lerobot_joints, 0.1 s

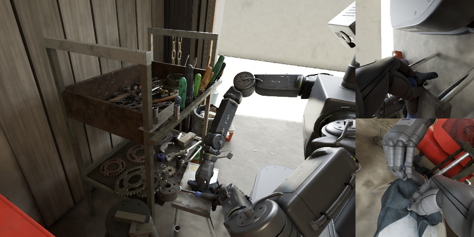R joints 88 0 -135 85 -52 9 142, 405 112 253, -5 2 -100, 1 100 2, 0, tips 13 33 105, 18 44 106, 5 42 105, -11 38 102, -24 40 92. L joints 70 66 -124 126 14 -15 -15, 343 165 256, 57 -6 -82, 27 96 12, 8, tips 13 -28 105, 17 -47 105, 3 -49 106, -10 -53 103, -24 -53 92. Torso joints 205. Camera 256 725 921, 39 -79 -48, -89 -46 4
{"right_j1.pos": 87.7, "right_j2.pos": 0.3, "right_j3.pos": -134.9, "right_j4.pos": 84.8, "right_j5.pos": -51.8, "right_j6.pos": 8.9, "right_j7.pos": 142.0, "right_grip.pos": 0, "right_thumb_x.pos": 13.0, "right_thumb_y.pos": 33.5, "right_thumb_z.pos": 104.8, "right_index_x.pos": 18.2, "right_index_y.pos": 43.7, "right_index_z.pos": 106.0, "right_middle_x.pos": 4.6, "right_middle_y.pos": 41.7, "right_middle_z.pos": 104.7, "right_ring_x.pos": -10.5, "right_ring_y.pos": 38.0, "right_ring_z.pos": 101.9, "right_little_x.pos": -23.6, "right_little_y.pos": 39.9, "right_little_z.pos": 91.9, "left_j1.pos": 69.8, "left_j2.pos": 66.3, "left_j3.pos": -124.2, "left_j4.pos": 125.6, "left_j5.pos": 13.9, "left_j6.pos": -15.0, "left_j7.pos": -15.0, "left_grip.pos": 10, "left_thumb_x.pos": 13.3, "left_thumb_y.pos": -27.7, "left_thumb_z.pos": 104.9, "left_index_x.pos": 17.3, "left_index_y.pos": -47.1, "left_index_z.pos": 105.1, "left_middle_x.pos": 3.1, "left_middle_y.pos": -48.9, "left_middle_z.pos": 105.7, "left_ring_x.pos": -10.5, "left_ring_y.pos": -52.8, "left_ring_z.pos": 102.5, "left_little_x.pos": -23.6, "left_little_y.pos": -52.9, "left_little_z.pos": 91.8, "t1.pos": 205.2}

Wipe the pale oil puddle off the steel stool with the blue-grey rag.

{"right_j1.pos": 92.2, "right_j2.pos": 1.4, "right_j3.pos": -142.1, "right_j4.pos": 91.6, "right_j5.pos": -50.5, "right_j6.pos": 0.2, "right_j7.pos": 145.0, "right_grip.pos": 0, "right_thumb_x.pos": 17.7, "right_thumb_y.pos": 68.3, "right_thumb_z.pos": 84.4, "right_index_x.pos": 16.0, "right_index_y.pos": 23.3, "right_index_z.pos": 95.5, "right_middle_x.pos": 4.3, "right_middle_y.pos": 33.4, "right_middle_z.pos": 100.4, "right_ring_x.pos": -10.5, "right_ring_y.pos": 38.1, "right_ring_z.pos": 102.0, "right_little_x.pos": -23.5, "right_little_y.pos": 40.2, "right_little_z.pos": 91.9, "left_j1.pos": 69.9, "left_j2.pos": 66.3, "left_j3.pos": -124.3, "left_j4.pos": 125.7, "left_j5.pos": 14.0, "left_j6.pos": -15.1, "left_j7.pos": -15.0, "left_grip.pos": 7, "left_thumb_x.pos": 12.6, "left_thumb_y.pos": -29.2, "left_thumb_z.pos": 104.6, "left_index_x.pos": 17.3, "left_index_y.pos": -47.0, "left_index_z.pos": 105.1, "left_middle_x.pos": 3.2, "left_middle_y.pos": -47.5, "left_middle_z.pos": 105.6, "left_ring_x.pos": -10.4, "left_ring_y.pos": -52.3, "left_ring_z.pos": 102.3, "left_little_x.pos": -23.5, "left_little_y.pos": -52.8, "left_little_z.pos": 91.8, "t1.pos": 204.9}
